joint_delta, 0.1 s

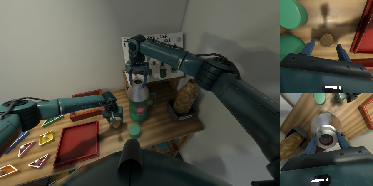R joints 84 6 -81 57 81 -94 65, 564 -23 306, 0 0 -100, 25 97 0, 63. L joints 66 26 -99 78 -108 67 -124, 474 126 74, 0 -1 -100, 0 100 -1, 71. Torso joints 509. Base. Camera 109 -5 680, 71 -4 -70, -6 -100 0

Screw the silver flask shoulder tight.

R486495513495479496737487 L500499500497502500498500 B500500500
